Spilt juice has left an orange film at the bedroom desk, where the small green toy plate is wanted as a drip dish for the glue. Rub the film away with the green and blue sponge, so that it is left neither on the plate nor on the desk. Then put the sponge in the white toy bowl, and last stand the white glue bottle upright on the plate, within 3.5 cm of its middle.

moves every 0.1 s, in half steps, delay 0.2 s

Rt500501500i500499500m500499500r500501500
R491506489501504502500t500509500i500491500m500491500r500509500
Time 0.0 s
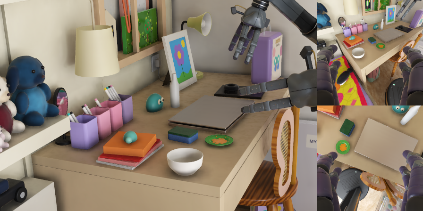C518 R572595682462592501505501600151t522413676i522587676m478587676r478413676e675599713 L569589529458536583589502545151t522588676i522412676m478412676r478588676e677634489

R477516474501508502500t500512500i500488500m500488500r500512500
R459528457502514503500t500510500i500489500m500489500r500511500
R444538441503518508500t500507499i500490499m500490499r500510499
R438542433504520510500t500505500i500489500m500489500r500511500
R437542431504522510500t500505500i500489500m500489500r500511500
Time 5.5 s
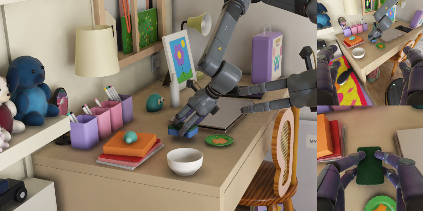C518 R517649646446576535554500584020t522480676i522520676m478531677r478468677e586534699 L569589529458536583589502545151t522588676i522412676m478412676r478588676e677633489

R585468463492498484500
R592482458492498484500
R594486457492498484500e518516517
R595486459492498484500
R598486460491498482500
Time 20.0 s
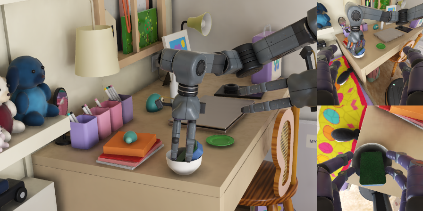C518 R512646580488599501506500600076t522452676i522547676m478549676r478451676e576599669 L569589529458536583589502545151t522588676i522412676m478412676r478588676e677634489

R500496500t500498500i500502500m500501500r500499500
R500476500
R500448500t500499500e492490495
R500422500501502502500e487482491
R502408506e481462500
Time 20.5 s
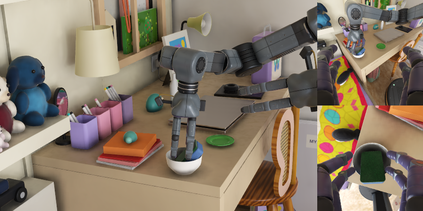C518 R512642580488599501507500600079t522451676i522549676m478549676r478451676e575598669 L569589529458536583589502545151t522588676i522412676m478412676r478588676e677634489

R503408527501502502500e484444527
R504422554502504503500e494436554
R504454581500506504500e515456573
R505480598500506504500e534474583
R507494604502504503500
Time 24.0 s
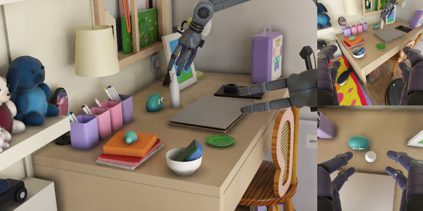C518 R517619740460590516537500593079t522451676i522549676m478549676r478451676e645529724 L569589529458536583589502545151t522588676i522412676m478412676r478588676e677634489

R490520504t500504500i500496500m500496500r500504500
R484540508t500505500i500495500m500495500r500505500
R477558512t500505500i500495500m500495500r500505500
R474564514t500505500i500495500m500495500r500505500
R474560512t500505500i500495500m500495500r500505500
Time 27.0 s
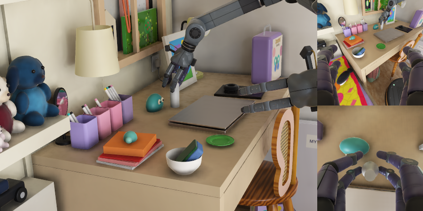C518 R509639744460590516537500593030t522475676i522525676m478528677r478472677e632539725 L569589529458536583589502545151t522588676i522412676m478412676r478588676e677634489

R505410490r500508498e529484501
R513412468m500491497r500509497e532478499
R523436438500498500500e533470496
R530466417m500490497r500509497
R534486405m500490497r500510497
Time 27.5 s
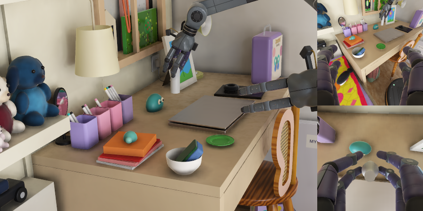C518 R511621739459590516537500593030t522475676i522525676m478528677r478472677e639534725 L569589529458536583589502545151t522588676i522412676m478412676r478588676e677634489

R537498401499498498500
R537500401m500489496r500511497
R537500401r500512496e513486494
R537498401499498498500m500488496e512490497
R537498401
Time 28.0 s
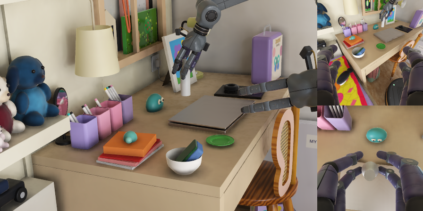C518 R519618716459590516536500593030t522475676i522525676m478528677r478472677e645526723 L569589529458536583589502545151t522588676i522412676m478412676r478588676e677633489

R537498401499498498500m500487496r500513496
R537500401m500486496
R537500401
R537500401499498498500r500514496
R538500403m500485495r500514495e477514505
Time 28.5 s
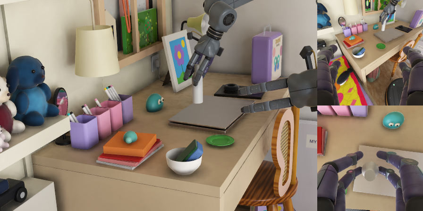C518 R530618686459590515534500594030t522475676i522525676m478528676r478472676e646523722 L569589529458536583589502545151t522588676i522412676m478412676r478588676e677633489

R537500401500498500500m500484495r500515495e469522508
R537500401e459524507
R537500401499498498500m500483495r500516495e450532508
R537500401499496498500e440548507
R536508404
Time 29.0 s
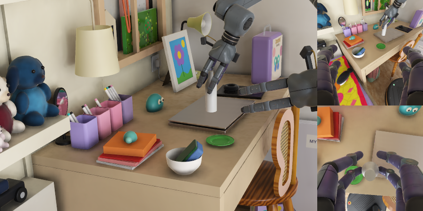C518 R541618658459590515533500594031t522475676i522525676m478528676r478473676e639526723 L569589529458536583589502545151t522588676i522412676m478412676r478588676e677633489

R536520407500498500500m500482495r500517495
R527534424m500482494
R516546454m500481494
R509540480r500518495
R506518494m500480494r500518494
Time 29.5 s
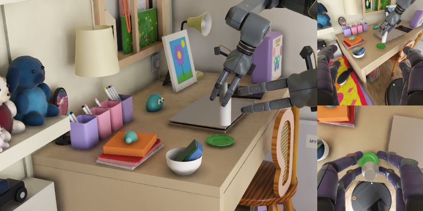C518 R549622636459590514531500595031t522475676i522525676m478528676r478473676e619544723 L569589529458536583589502545151t522588676i522412676m478412676r478588676e677634489

Rr500519494
hold
Rm500480494r500520494
Rm500479493
R497504502r500521493
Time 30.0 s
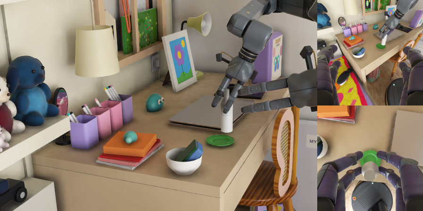C518 R550627634459590514531500595031t522475676i522525676m478527676r478472676e615549722 L569589529458536583589502545151t522588676i522412676m478412676r478588676e677634489

R490512504
R484522505m500478493r500522493
R478530509
R478534509
R484532505m500477492r500523492
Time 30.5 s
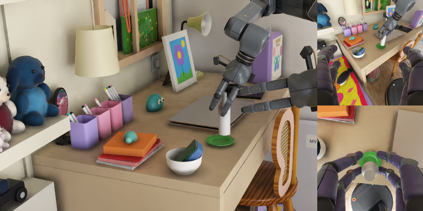C518 R547631635459590514531500595031t522475676i522525676m478527676r478472676e614550722 L569589529458536583589502545151t522588676i522412676m478412676r478588676e677634489

R492526503
R497516499r500524492
R500508500m500476492
hold
Rr500525492
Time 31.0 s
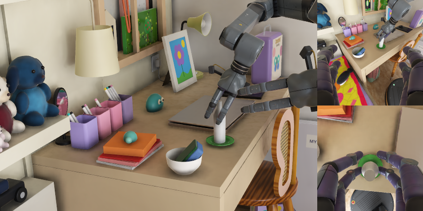C518 R544638636459590514531500595031t522475676i522525676m478527676r478473676e613553721 L569589529458536583589502545151t522588676i522412676m478412676r478588676e677634489

Rm500475491r500525491
hold
Rt500492500i500508500m500483493r500517493
Rt500483500i500517500m500493495r500507495
Rt500477500i500523500m500504497r500496497
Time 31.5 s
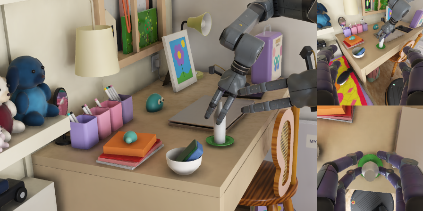C518 R544638636459590514531500595031t522475676i522525676m478527676r478473676e613553721 L569589529458536583589502545151t522588676i522412676m478412676r478588676e677634489

R500500500t500475500i500526500m500517499r500483499
Rt500482499i500519499m500524500r500476500
Ri500511499m500524501r500476501
Rm500517502r500483502
Rt500499500i500502500
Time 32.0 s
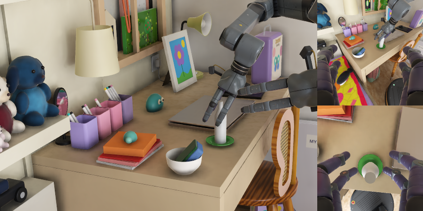C518 R544639636459590514531500595095t522442676i522557676m478546674r478454674e613553721 L569589529458536583589502545151t522588676i522412676m478412676r478588676e677634489

hold
hold
R506490498m500501500r500499500
R514474496
R522452493
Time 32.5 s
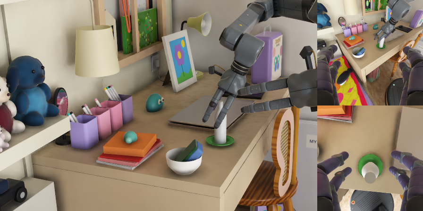C518 R544638636459590514531500595100t522440676i522559676m478559676r478441676e613553721 L569589529458536583589502545151t522588676i522412676m478412676r478588676e677634489

R529434489
R533426489
R531424490
R530422491
R528420492
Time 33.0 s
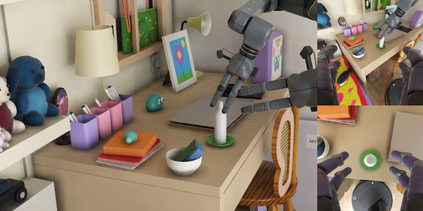C518 R552623633458590514531500595100t522440676i522559676m478559676r478441676e616547722 L569589529458536583589502545151t522588676i522412676m478412676r478588676e677634489

R523428492
R517444494
R512464497
hold
hold
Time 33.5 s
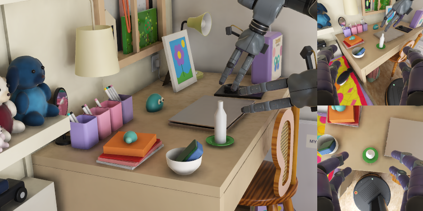C518 R558604631458590514531500595100t522440676i522559676m478559676r478440676e619544723 L569589529458536583589502545151t522588676i522412676m478412676r478588676e677634489

hold
hold
hold
hold
hold
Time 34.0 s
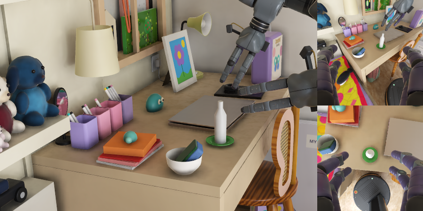C518 R558603631459590514531500595100t522440676i522559676m478559676r478440676e619544723 L569589529458536583589502545151t522588676i522412676m478412676r478588676e677634489

hold
hold
hold
hold
hold
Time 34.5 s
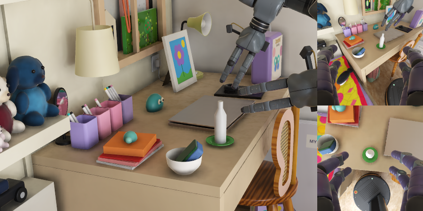C518 R558603631459590514531500595100t522440676i522559676m478559676r478440676e619544723 L569589529458536583589502545151t522588676i522412676m478412676r478588676e677634489

hold
hold
hold
hold
hold
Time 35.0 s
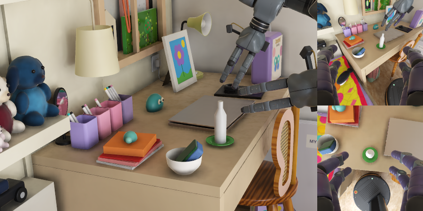C518 R558603631459590514531500595100t522440676i522559676m478559676r478440676e619544723 L569589529458536583589502545151t522588676i522412676m478412676r478588676e677634489

done
